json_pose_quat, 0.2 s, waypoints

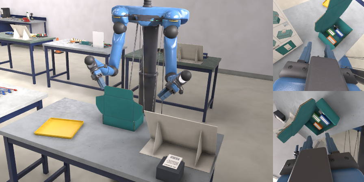R 495 -175 251, 19 59 -78, -65 -53 -55, 43. L 529 270 252, 44 -63 -64, -82 -57 0, 44. Base. Camera 2171 612 894, -90 -28 -34, -31 95 4
{"right": {"position": [0.495, -0.175, 0.251], "rotation": [0.328, -0.873, 0.359, 0.028], "gripper": 0.043}, "left": {"position": [0.529, 0.270, 0.252], "rotation": [0.198, 0.803, -0.418, 0.375], "gripper": 0.044}, "base": [0.000, 0.000, 0.000]}

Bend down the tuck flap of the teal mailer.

{"right": {"position": [0.523, -0.172, 0.264], "rotation": [0.372, -0.801, 0.452, 0.121]}, "left": {"position": [0.530, 0.270, 0.251]}}
